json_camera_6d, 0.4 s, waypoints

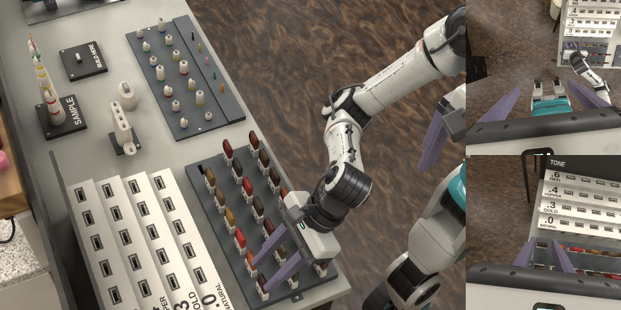R 61 220 1203, -50 66 56, -39 -75 53, 44. L 298 56 820, -1 59 81, -56 -68 48, 128. Camera 1991, 1 -59 -81
{"right": {"position": [0.061, 0.220, 1.203], "rotation": [-0.774, -0.044, -0.632, -0.392, -0.750, 0.532], "gripper": 0.044}, "left": {"position": [0.298, 0.056, 0.820], "rotation": [-0.831, 0.444, -0.335, -0.556, -0.675, 0.484], "gripper": 0.128}}

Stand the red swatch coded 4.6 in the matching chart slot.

{"right": {"position": [0.061, 0.257, 1.253], "rotation": [-0.763, -0.054, -0.644, -0.396, -0.749, 0.532], "gripper": 0.044}, "left": {"position": [0.298, 0.056, 0.821], "rotation": [-0.831, 0.444, -0.334, -0.556, -0.676, 0.484], "gripper": 0.128}}
